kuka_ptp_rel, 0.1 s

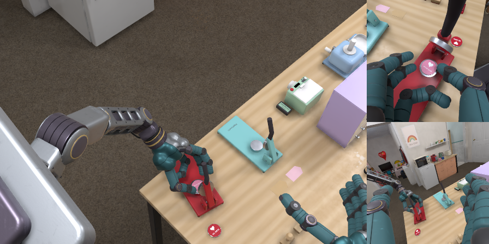R joints 102 30 19 97 65 89 -38, 385 -751 481, 93 36 -7, 33 -90 -29, 202, tips 0 -119 232, 37 116 235, 0 116 235, -37 116 235. L joints -31 85 -16 66 56 52 -36, 617 -402 75, -29 -61 -74, -91 41 2, 59, tips 0 41 232, 37 -52 235, 0 -46 234, -37 34 156. Torso joints 229. Camera -164 -357 1701, 54 1 -84, 3 -100 1

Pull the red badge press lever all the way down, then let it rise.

L: PTP_REL {A1 -0.18, A2 -1.52, A3 0.03, A4 1.47, A5 -0.26, A6 0.06, A7 0.01}
L: GRIP(59.1)
